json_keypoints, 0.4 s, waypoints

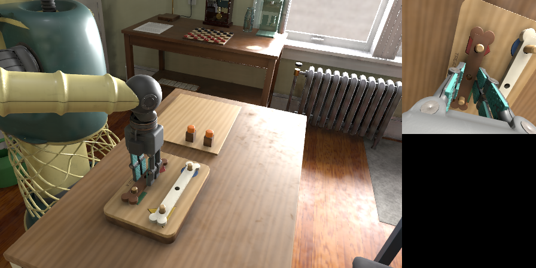R 632 -190 65, 0 0 -100, 98 20 0, 27. Camera 1048 -631 597, -42 72 -55, 84 54 6
{"arm": {"points": [631.7, -188.9, 185.2, 608.6, -194.3, 65.2, 655.1, -184.8, 65.2]}}

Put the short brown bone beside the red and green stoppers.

{"arm": {"points": [631.5, -189.0, 177.2, 613.5, -193.3, 57.1, 650.3, -185.8, 57.2]}}
